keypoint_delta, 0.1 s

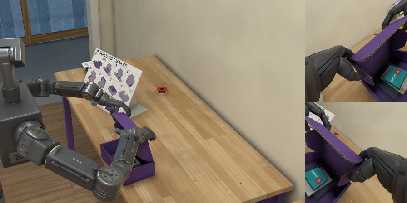R -42 1143 1635, -2 92 40, 60 -31 74, 40, tips 12 13 104, 18 66 106, 3 66 105, -10 66 102, -23 67 92. L -142 1142 1814, 32 92 -24, -95 30 -13, 41, tips 12 -13 104, 17 -67 106, 3 -65 105, -10 -66 102, -23 -68 92. Base. Camera 2118, 0 50 87, 100 0 0

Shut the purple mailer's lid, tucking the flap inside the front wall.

R457525473543493533532475519t502500500i500500500r500499500l500499500 L454523479551495519534477516t503499500i500501500r500500500l500500500 B500500500
